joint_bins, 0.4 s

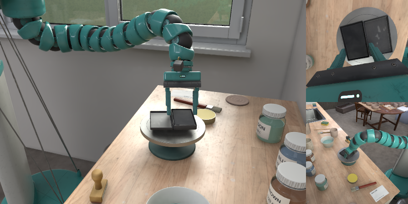R joints -3 31 29 6 -22 -33 47, 535 -699 113, -14 -38 -91, -94 34 0, 70. Torso joints 645. Camera 199 -1341 501, 31 84 -44, 94 -35 0

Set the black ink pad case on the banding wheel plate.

126 128 129 126 129 131 131 194 128
